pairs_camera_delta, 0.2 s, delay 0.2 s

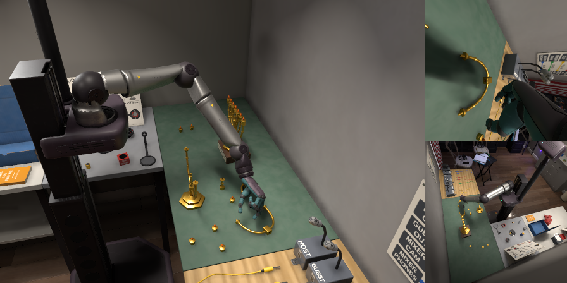R 134 269 1247, -36 93 0, 92 35 -19, 27, tips 15 18 125, 15 76 125, 7 44 74, -10 40 66, -21 39 59. Base. Camera 1024, 0 -82 -58

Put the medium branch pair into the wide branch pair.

position x=+56 y=+20 z=-8 rotation rx=+8.1 ry=-7.0 rz=-16.7 grip=+1 thumb thumb_x=+0 thumb_y=+0 thumb_z=+0 index index_x=+0 index_y=+0 index_z=+0 middle middle_x=+0 middle_y=+0 middle_z=+0 ring ring_x=+0 ring_y=+0 ring_z=+0 little little_x=+1 little_y=+1 little_z=+0
